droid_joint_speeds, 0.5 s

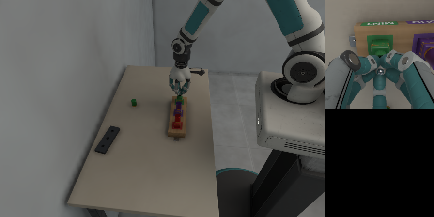R joints 20 33 118 0 29 -64, 488 -152 107, 0 0 -100, 72 70 0, 10, tips 0 -12 146, 12 -4 146, 8 12 146, -8 11 146, -12 -3 146. Torso joints 804. Base. Camera 322 670 771, 22 -69 -68, -96 -29 -2

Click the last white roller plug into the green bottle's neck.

[0.00, 0.08, -0.02, 0.00, -0.06, 0.00, 0.88, 0.000, -0.002, 0.000, 0.000, 0.000, 0.000, 0.002, -0.002, 0.000, 0.003, 0.001, -0.001, 0.000, 0.002, 0.000, 0.000, 0.000, 0.000, 0.000]
